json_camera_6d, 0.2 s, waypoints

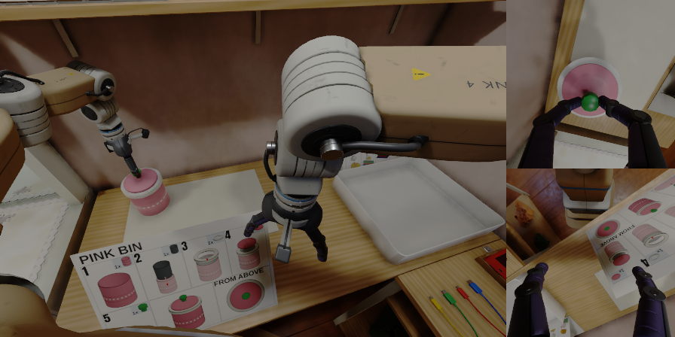R 59 145 394, 0 71 70, -95 -23 23, 126, tips 0 -74 146, 0 74 147. L -399 8 690, 0 72 70, 59 56 -58, 21, tips 0 18 145, 0 -20 146. Base. Camera 684, 0 -71 -70
{"right": {"position": [0.059, 0.145, 0.394], "rotation": [-0.325, 0.664, -0.674, -0.946, -0.228, 0.231], "gripper": 0.126, "thumb": [0.000, -0.074, 0.146], "index": [0.000, 0.074, 0.147]}, "left": {"position": [-0.399, 0.008, 0.690], "rotation": [0.810, -0.412, 0.417, 0.586, 0.564, -0.581], "gripper": 0.021, "thumb": [0.000, 0.018, 0.145], "index": [0.000, -0.020, 0.146]}, "base": [0.000, 0.000, 0.000]}

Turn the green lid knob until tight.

{"right": {"position": [0.059, 0.145, 0.394], "rotation": [-0.324, 0.664, -0.673, -0.946, -0.227, 0.232], "gripper": 0.126, "thumb": [0.000, -0.074, 0.146], "index": [0.000, 0.074, 0.147]}, "left": {"position": [-0.399, 0.010, 0.691], "rotation": [0.981, -0.136, 0.139, 0.195, 0.683, -0.704], "gripper": 0.006, "thumb": [0.000, 0.001, 0.137], "index": [0.000, 0.010, 0.132]}, "base": [0.000, 0.000, 0.000]}
